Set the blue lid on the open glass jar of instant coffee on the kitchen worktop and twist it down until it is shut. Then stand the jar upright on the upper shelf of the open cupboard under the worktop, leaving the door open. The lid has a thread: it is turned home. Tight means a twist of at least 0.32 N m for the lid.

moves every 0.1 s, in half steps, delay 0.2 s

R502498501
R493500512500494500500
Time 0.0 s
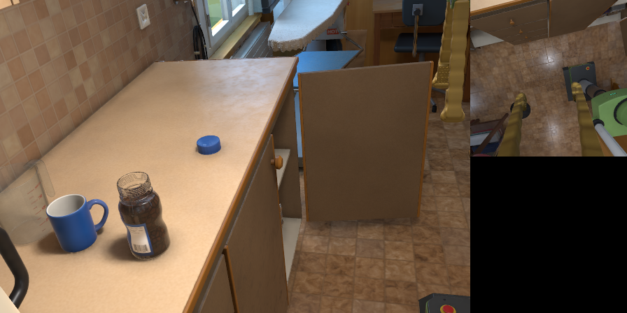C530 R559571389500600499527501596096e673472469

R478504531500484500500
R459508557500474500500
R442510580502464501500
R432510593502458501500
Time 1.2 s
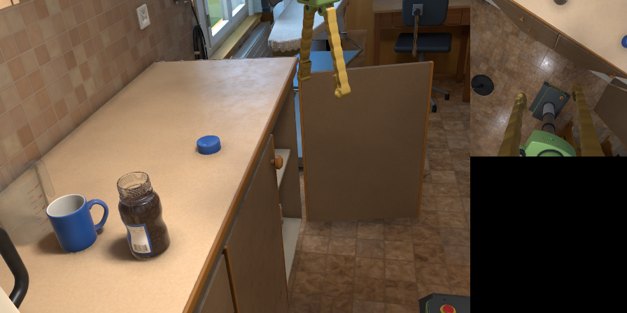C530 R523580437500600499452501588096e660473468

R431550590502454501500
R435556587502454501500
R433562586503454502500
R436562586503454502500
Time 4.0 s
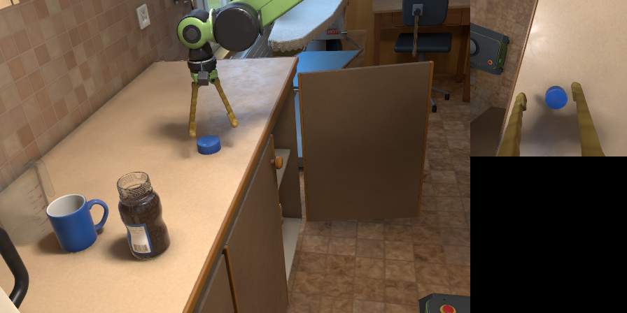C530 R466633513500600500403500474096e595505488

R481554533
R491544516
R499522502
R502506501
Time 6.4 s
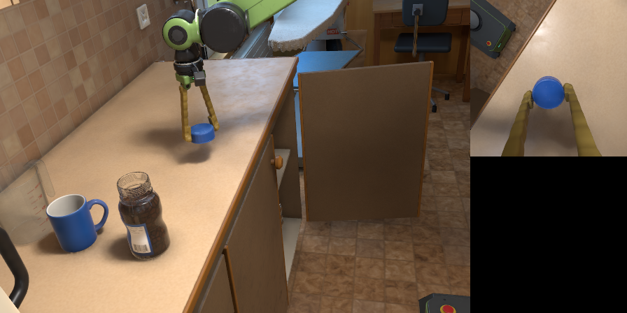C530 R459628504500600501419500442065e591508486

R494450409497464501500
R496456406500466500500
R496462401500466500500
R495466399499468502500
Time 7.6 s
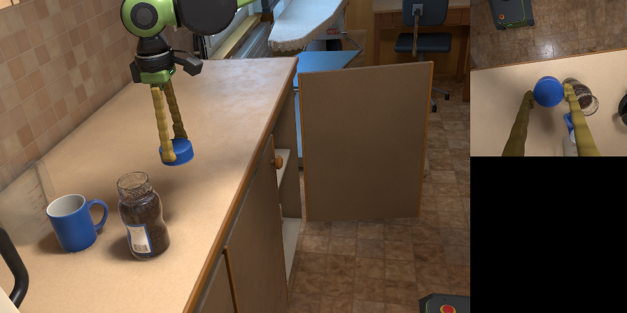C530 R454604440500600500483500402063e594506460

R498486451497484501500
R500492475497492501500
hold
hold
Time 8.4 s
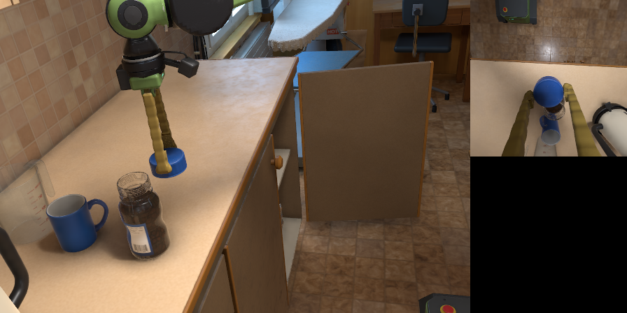C530 R452600425500600500498500400063e593508454

R429498499
R443502500501502503500
R465504501
R487506499
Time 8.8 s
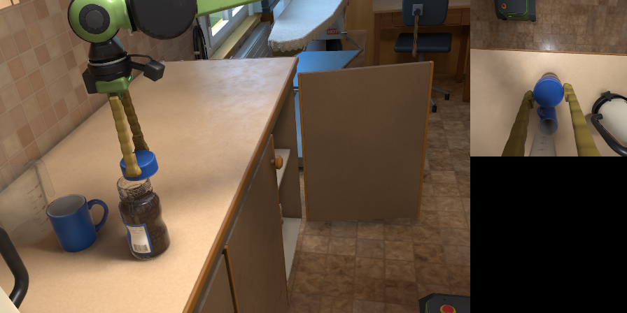C530 R438601425501600500497500400063e581522452

R496512500
R500516500
R503516499
R501510498
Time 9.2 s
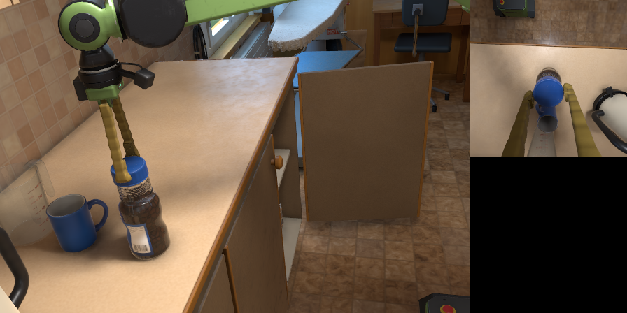C530 R434603425500600500497500400063e577527452

hold
hold
hold
R502500497
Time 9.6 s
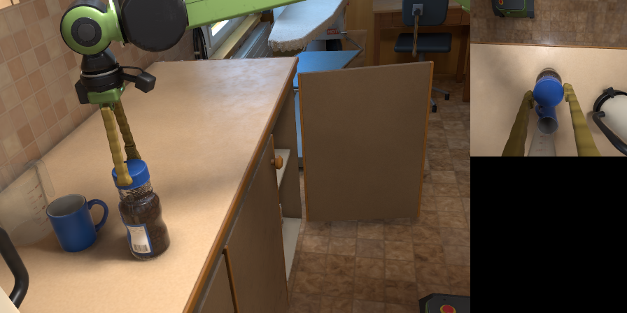C530 R434604425500600499497499400063e577527452

R502496497
hold
R502500497
R501504498
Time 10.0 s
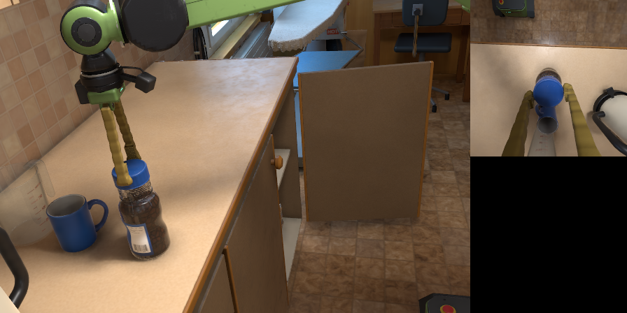C530 R434604425500600500497500400063e577527452

R501508498
R500506500
hold
hold
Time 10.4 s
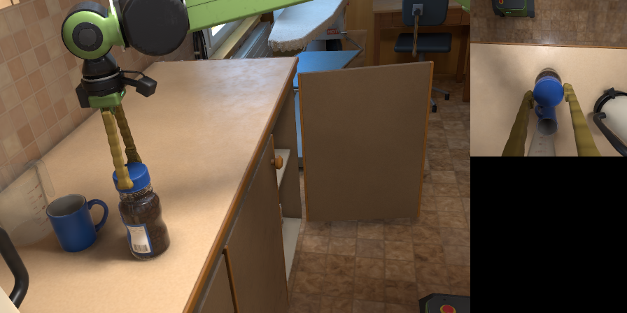C530 R434606425500600500497500400063e577527452

R503502499
R501508498
R501508498
R501504498500500500514
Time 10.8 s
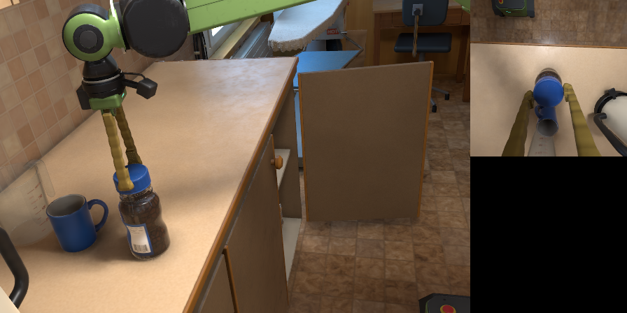C530 R435607425500600500497500400063e577527452

hold
hold
hold
hold
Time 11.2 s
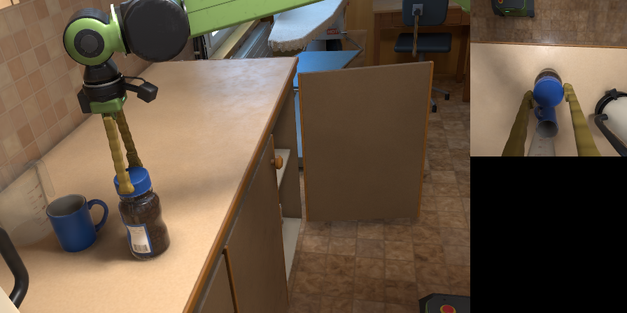C530 R434608425500600500497500400066e576528452

hold
R502500501
R502508501
R502516501
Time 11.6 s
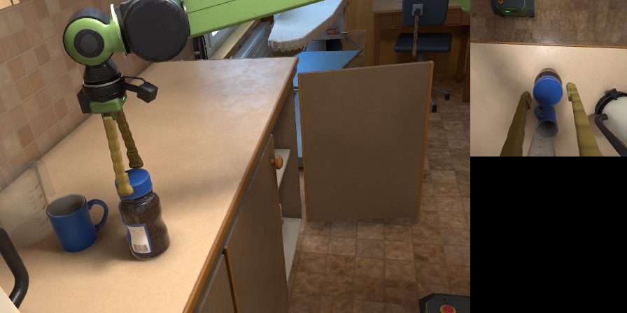C530 R434608425500600500497500400077e576528452

hold
R501502498
R501498498500500500475
hold
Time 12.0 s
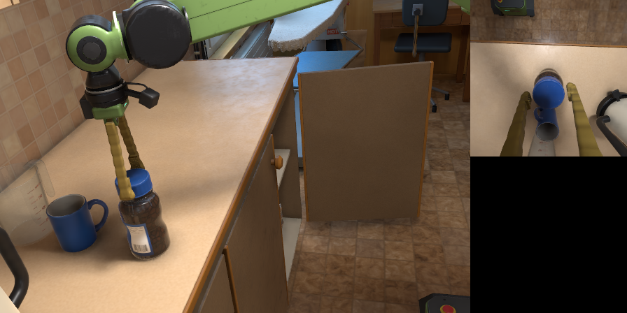C530 R434611425500600500497500400077e576528452

hold
hold
hold
hold
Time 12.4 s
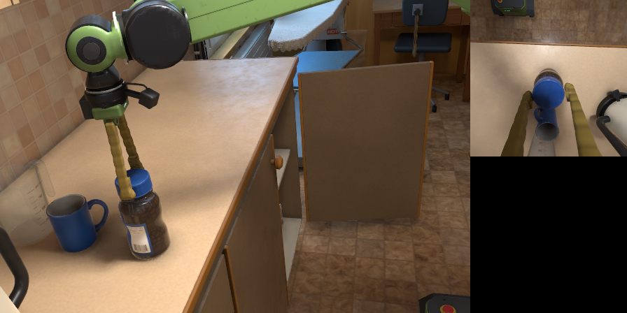C530 R434611425500600500497500400066e576528452

hold
hold
hold
hold
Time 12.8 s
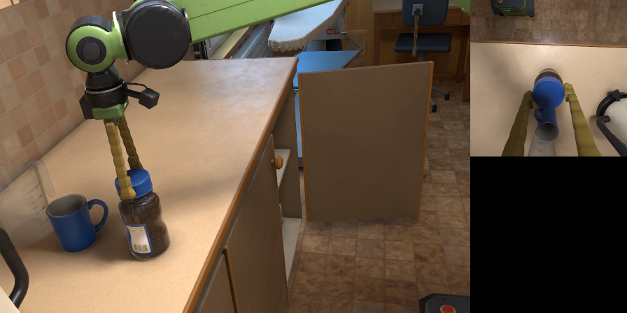C530 R434611425500600500497500400064e576528452

R501506498500508500500
R501514498500522500500
R501518498500550500500
R501520498500576500500
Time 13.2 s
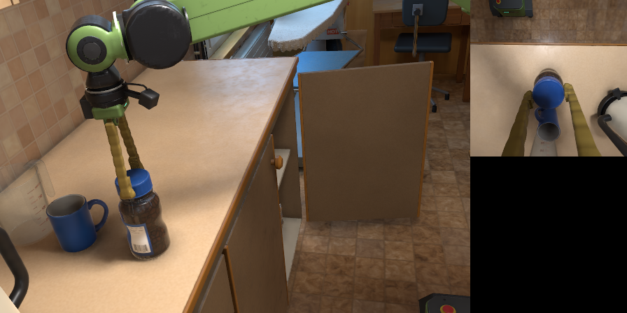C530 R435611425500600500492500400064e576528452

R501522498500590500500
R501522498500594500500
R499524497500596500500
R499524497500596500500
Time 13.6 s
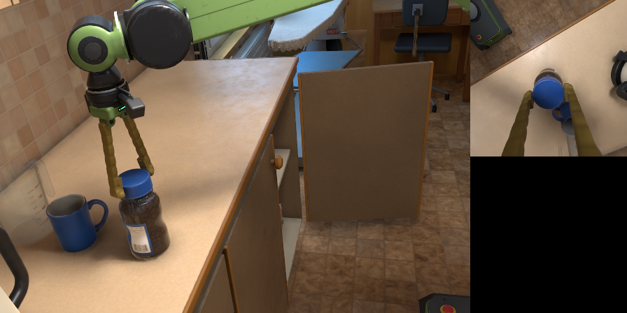C530 R435611425499600500438500421064e576528452

R499524497500596500500
R499526497500596500500
R499526497500594500500
R499526497500594500500
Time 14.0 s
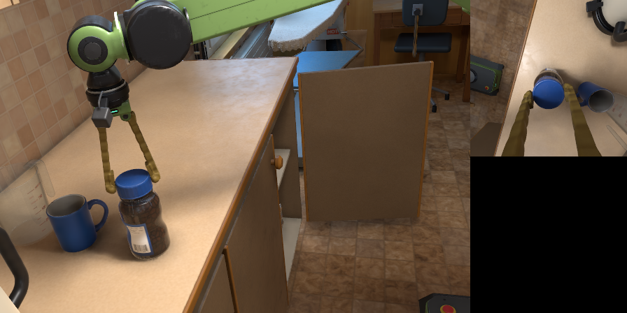C530 R435611425500600500402500483064e576528452

R499528497500596500500
R497528496500596500500
R497528496501596498500
R497528496500596500500
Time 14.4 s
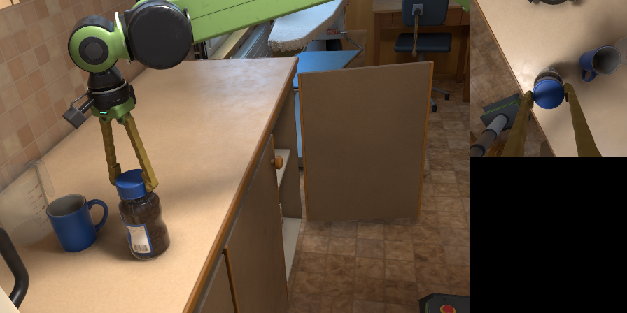C530 R435612425500600500415500552064e576528452

R497530498500594500500
R497530498500594500500
R497530498500596500500
R497532498500596500500
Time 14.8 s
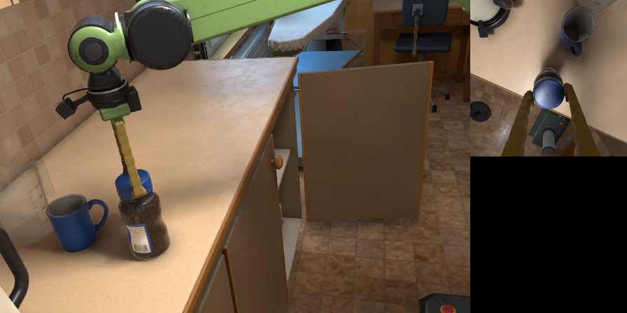C530 R435612425500600500470500596064e576528452

R497532498501596498500
R497532498501596498500
R498534499500596500500
R498534499500596500500
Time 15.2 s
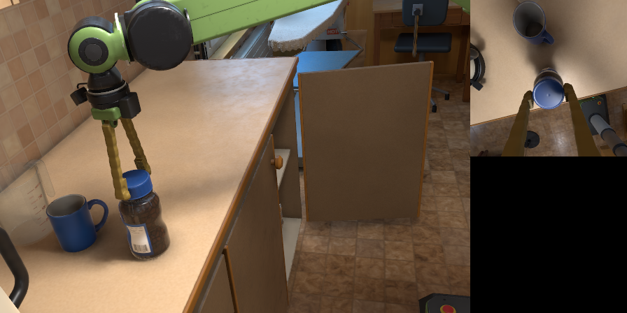C530 R435612425500600500542500591064e576529452

R496534500501596498500
R497534501501590498500
R497534501500580500500
R497536501500568500500
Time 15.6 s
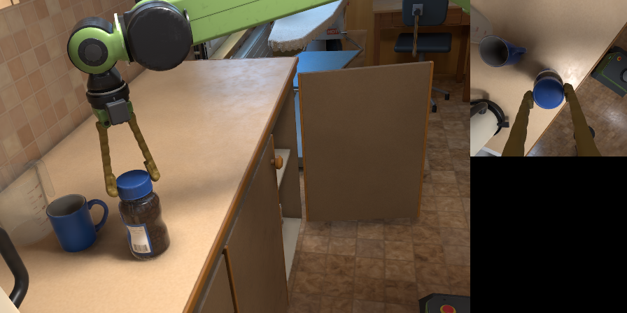C530 R435612425500600500591500540064e576529452

R497536501500560500500
R500504500500498500500
hold
hold
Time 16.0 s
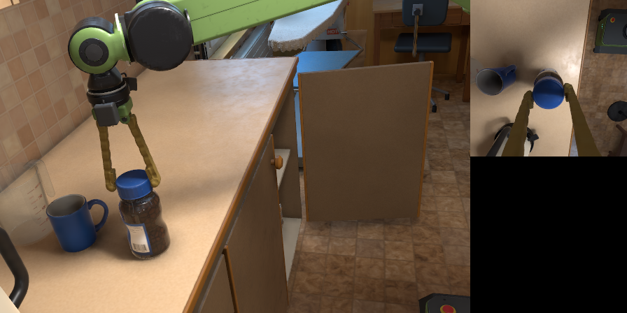C530 R435612425500600500600500499064e576529452

hold
hold
R501498498
R504494497499500497524
